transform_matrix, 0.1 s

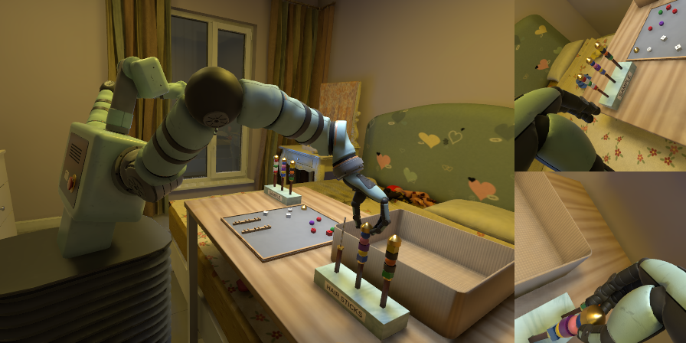R 404 -622 971, -1 0 -100, 11 -99 0, 18, tips 12 23 104, 18 54 105, 3 55 105. L 530 240 1077, 0 0 -100, -77 64 0, 81, tips 13 10 103, 18 -89 104, 3 -90 105. Base. Camera -140 -858 1209, 66 71 -23, 74 -67 5
right matrix: 0.994 0.109 -0.010 0.404 0.109 -0.994 0.001 -0.622 -0.010 -0.002 -1.000 0.971; gripper: 0.018; thumb: 0.012 0.023 0.104; index: 0.018 0.054 0.105; middle: 0.003 0.055 0.105
left matrix: -0.639 -0.769 0.000 0.530 -0.769 0.639 -0.002 0.240 0.001 -0.002 -1.000 1.077; gripper: 0.081; thumb: 0.013 0.010 0.103; index: 0.018 -0.089 0.104; middle: 0.003 -0.090 0.105
base: 0.000 0.000 0.000

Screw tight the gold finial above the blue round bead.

right matrix: 0.968 -0.250 -0.005 0.405 -0.250 -0.968 0.003 -0.622 -0.006 -0.001 -1.000 0.971; gripper: 0.003; thumb: 0.013 0.031 0.102; index: 0.017 0.048 0.104; middle: 0.003 0.053 0.104
left matrix: -0.640 -0.769 0.000 0.530 -0.769 0.640 -0.002 0.240 0.001 -0.002 -1.000 1.077
